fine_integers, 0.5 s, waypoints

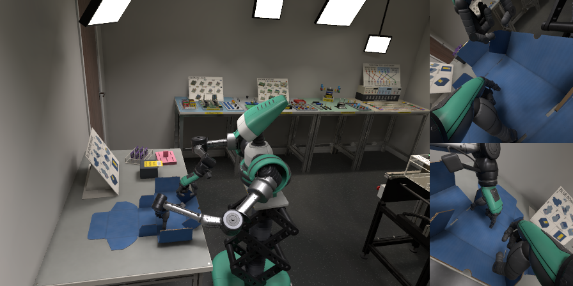R 427 98 959, 0 0 -100, 100 8 0, 14, tips 17 26 106, 18 67 107, 6 43 74, -10 40 66, -21 39 59. L 537 181 864, 0 -1 -100, 11 99 -1, 66, tips 16 10 122, 15 -99 125, 7 -44 74, -9 -41 66, -21 -39 60. Base. Camera 529 1429 1845, -15 -91 -40, -99 14 7
42735,9761,95882,-21311,-23047,-54,1376,1685,2648,10638,1758,6711,10716,597,4336,7389,-970,4022,6612,-2150,3875,5944,53652,18116,86428,1728,31349,-229,6638,1589,1000,12199,1511,-9906,12539,665,-4370,7371,-945,-4052,6632,-2134,-3914,5960,0,0,0

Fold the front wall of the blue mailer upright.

43135,9841,95998,-21306,-23037,-23,1404,1691,2558,10622,1826,6651,10692,573,4345,7408,-972,4029,6622,-2132,3871,5945,53798,18184,86114,1722,31346,-222,6090,1819,873,12251,1571,-9124,12728,665,-4376,7351,-947,-4054,6637,-2084,-3906,5898,10,1,-1
